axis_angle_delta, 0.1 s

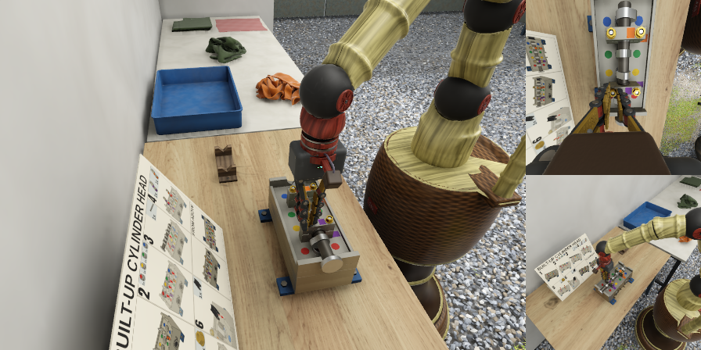R 523 249 161, 0 -1 -100, -100 -2 0, 12. Base. Camera 713 703 659, -16 -76 -63, -98 19 1

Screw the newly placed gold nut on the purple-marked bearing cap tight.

position: 0.2 0.0 0.0; rotation: 0.01 -0.01 -1.00 27.5; gripper: 0.0
base: 0.0 0.0 0.0
